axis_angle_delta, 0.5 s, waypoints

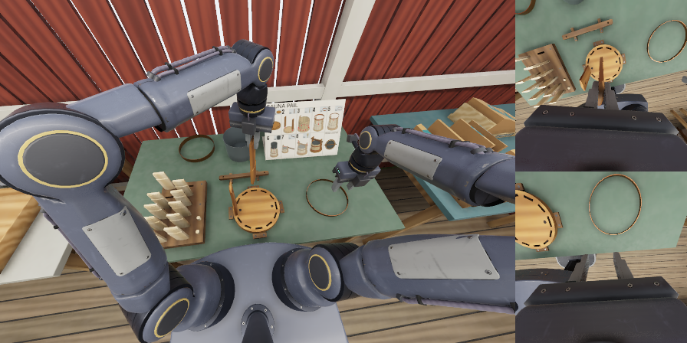R 297 -336 259, 0 0 -100, 0 -100 0, 45. L 411 -44 393, 0 1 -100, -35 -94 -1, 9. Base. Camera 44 -10 771, 57 -7 -82, -13 -99 0

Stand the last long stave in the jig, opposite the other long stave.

right position: 0.0 0.0 0.0
left position: -5.1 -10.4 -4.7; rotation: -0.02 0.01 1.00 20.1; gripper: 0.0
base: 0.0 0.0 0.0
